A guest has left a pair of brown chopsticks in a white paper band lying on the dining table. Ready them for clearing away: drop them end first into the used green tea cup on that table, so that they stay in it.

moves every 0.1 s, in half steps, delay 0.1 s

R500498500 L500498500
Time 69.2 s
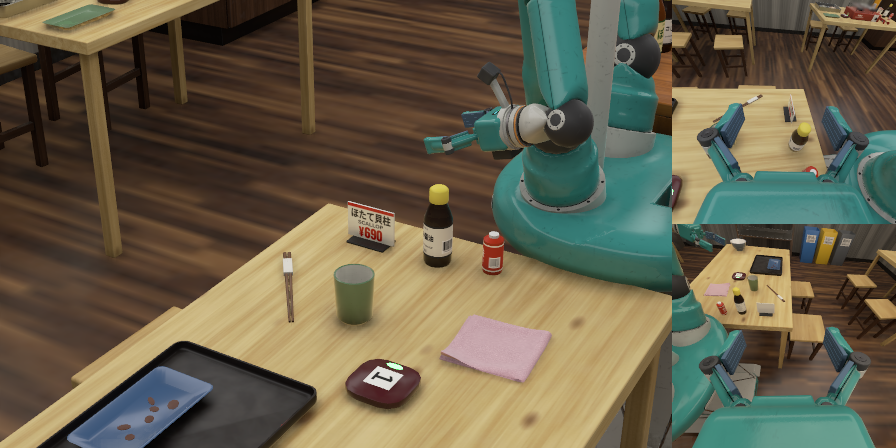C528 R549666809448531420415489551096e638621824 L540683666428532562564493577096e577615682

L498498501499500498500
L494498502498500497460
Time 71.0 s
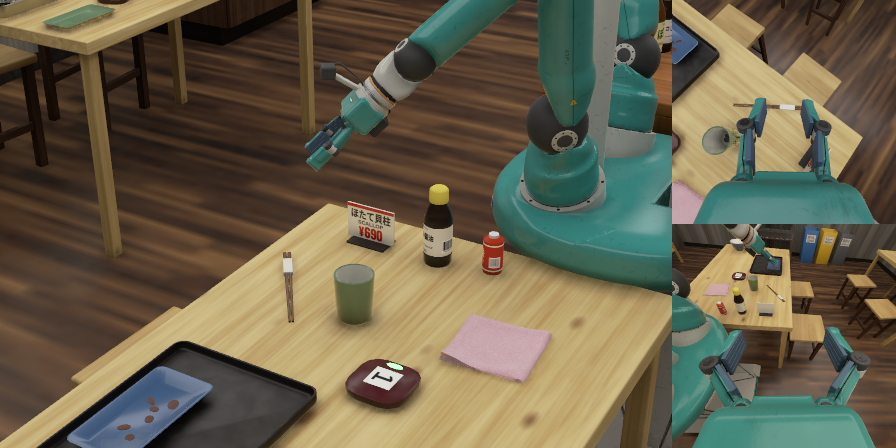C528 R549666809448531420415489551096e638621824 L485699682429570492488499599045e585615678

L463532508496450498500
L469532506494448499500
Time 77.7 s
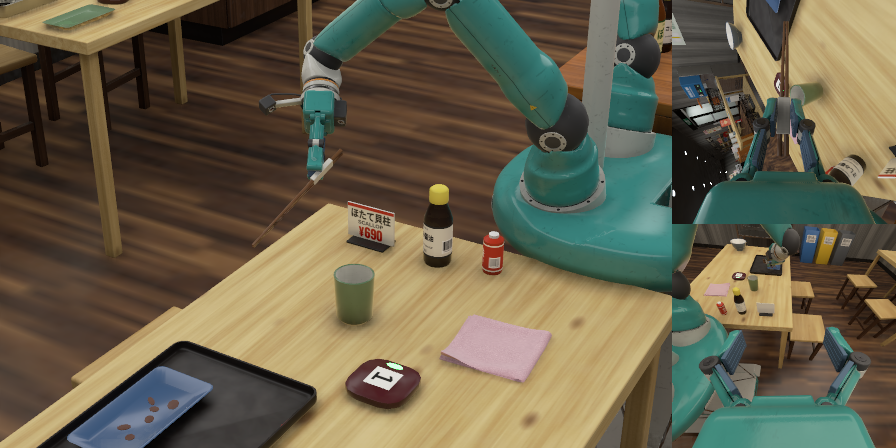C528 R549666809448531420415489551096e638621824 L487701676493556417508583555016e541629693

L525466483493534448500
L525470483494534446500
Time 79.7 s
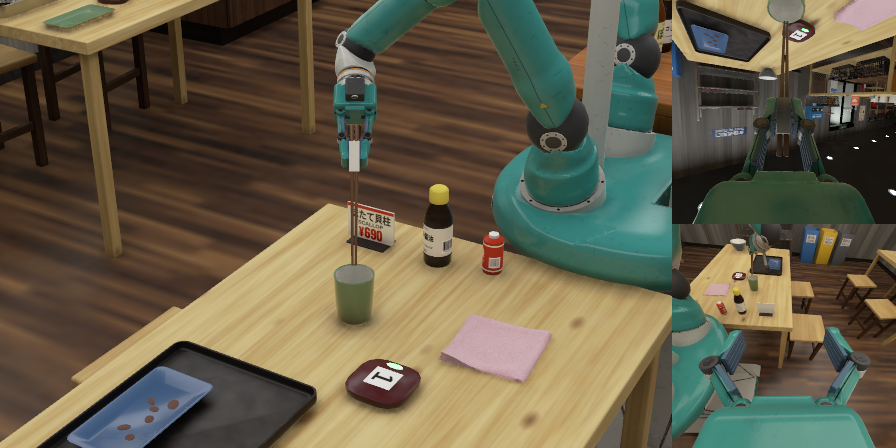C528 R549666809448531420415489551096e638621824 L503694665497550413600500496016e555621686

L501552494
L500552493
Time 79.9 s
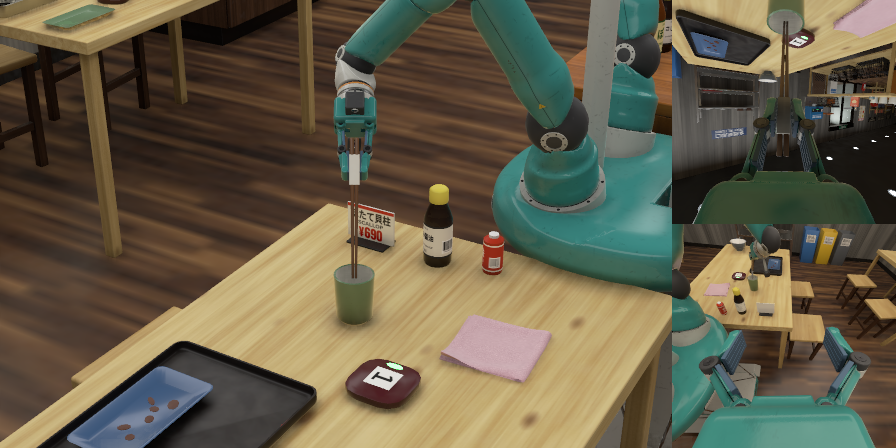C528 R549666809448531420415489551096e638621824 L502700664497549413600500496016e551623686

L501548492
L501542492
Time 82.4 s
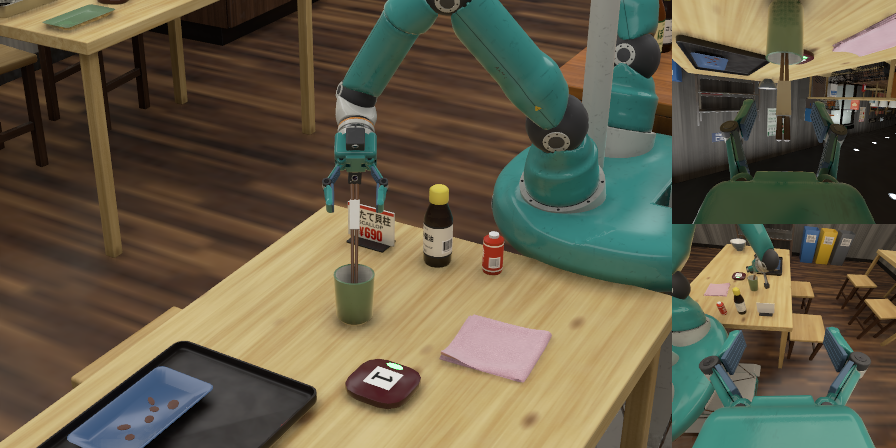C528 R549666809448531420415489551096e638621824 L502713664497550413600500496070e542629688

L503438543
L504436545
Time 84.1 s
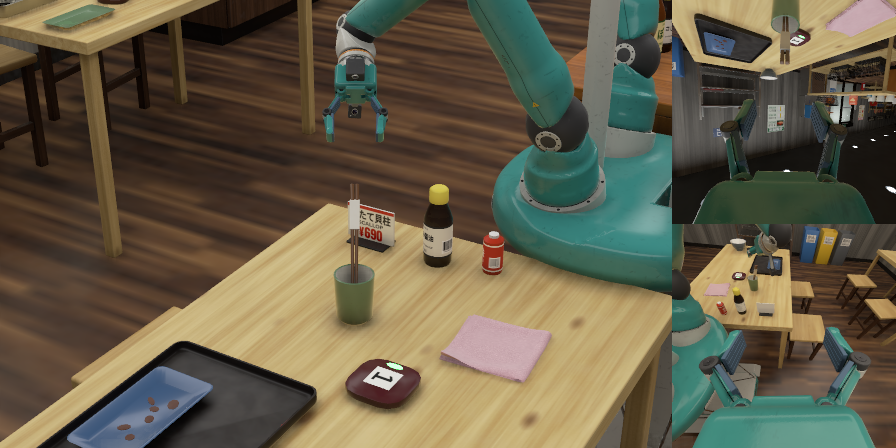C528 R549666809448531420415489551096e638621824 L503689681497550413600500496070e552622692

done
